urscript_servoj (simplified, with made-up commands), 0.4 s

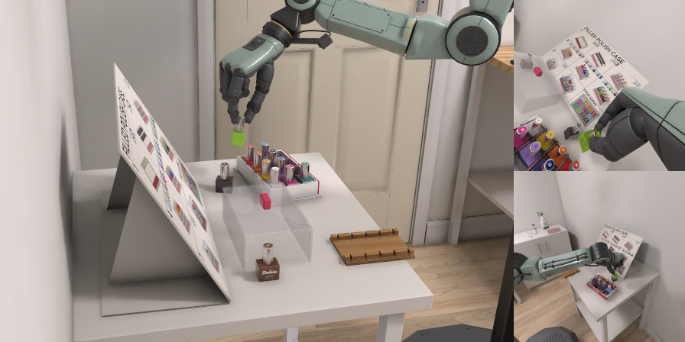R joints 32 6 96 38 -74 -58, 581 -145 143, 17 5 -98, 90 41 17, 4, tips 19 40 149, 21 72 150, 8 54 76, -13 52 67. Torso joints 798. Base. Camera 865 1152 632, -22 -88 -42, -97 23 2
servoj([0.5576, 0.1117, 1.6732, 0.6699, -1.2994, -1.0108])
rq_move(247)
set_thumb([0.019, 0.040, 0.149])
set_index([0.021, 0.072, 0.150])
set_middle([0.008, 0.054, 0.076])
set_ring([-0.013, 0.052, 0.067])
set_torso([0.798])
set_base([0.000, 0.000, 0.0000])

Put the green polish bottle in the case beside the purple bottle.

servoj([0.6603, 0.0348, 1.7375, 0.8462, -1.5356, -1.2983])
rq_move(255)
set_thumb([0.020, 0.048, 0.146])
set_index([0.022, 0.064, 0.148])
set_middle([0.008, 0.053, 0.076])
set_base([0.000, 0.000, -0.0001])
